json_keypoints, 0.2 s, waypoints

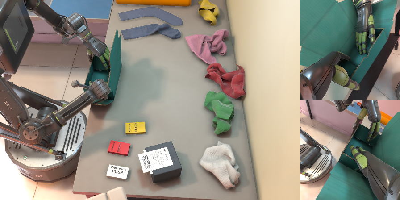R 401 -117 763, -25 -7 -96, 3 100 -8, 29, tips 55 104 74, 27 143 96, 4 153 102, -18 145 97, -39 123 85. L 391 72 810, 3 0 -100, -89 46 -2, 89, tips 15 3 125, 21 -99 126, 4 -101 126, -12 -102 122, -27 -97 106. Base. Camera 699 -933 1853, -3 61 -79, 100 6 0
{"right": {"points": [431.2, -108.7, 878.5, 399.9, -141.7, 764.7, 401.3, -92.7, 760.8], "thumb": [55.1, 104.2, 74.2], "index": [26.8, 143.4, 96.4], "middle": [4.0, 153.5, 101.6], "ring": [-18.0, 144.8, 97.3], "little": [-39.5, 122.8, 85.3]}, "left": {"points": [387.6, 71.9, 929.6, 342.5, 96.7, 808.3, 438.9, 46.4, 811.0], "thumb": [15.3, 3.5, 125.3], "index": [21.0, -99.3, 126.2], "middle": [4.0, -101.4, 125.7], "ring": [-11.8, -101.8, 121.9], "little": [-26.7, -97.1, 106.0]}, "base": [0.0, 0.0, 0.000]}

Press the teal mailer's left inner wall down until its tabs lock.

{"right": {"points": [431.3, -108.1, 866.9, 395.8, -144.6, 755.7, 396.7, -98.4, 750.0], "thumb": [55.0, 104.3, 74.2], "index": [26.9, 143.4, 96.3], "middle": [4.8, 147.8, 107.5], "ring": [-17.8, 138.9, 104.1], "little": [-39.8, 122.3, 85.7]}, "left": {"points": [380.6, 75.0, 926.1, 334.0, 99.1, 803.6, 437.6, 47.2, 808.9], "thumb": [15.3, 12.5, 123.0], "index": [20.7, -106.1, 123.9], "middle": [4.0, -106.2, 125.6], "ring": [-12.7, -107.5, 121.4], "little": [-27.7, -105.7, 101.5]}, "base": [0.0, 0.1, 0.001]}
